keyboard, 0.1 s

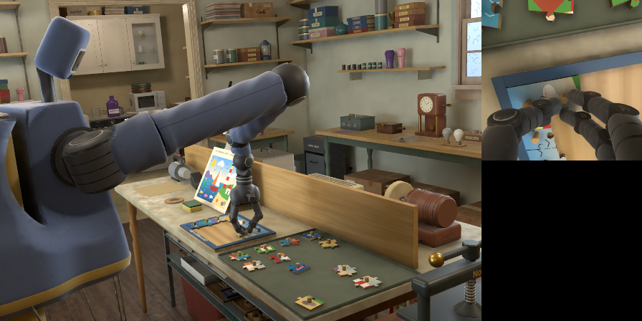R -27 617 1769, -3 100 2, -97 -3 -26, 1, tips 0 -12 175, 15 17 178, -15 8 176. Base. Camera 656, -2 20 98, 100 8 0

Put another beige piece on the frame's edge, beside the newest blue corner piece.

> r4 z15 thumb 0 -5 0 index 0 4 0 middle 0 5 1
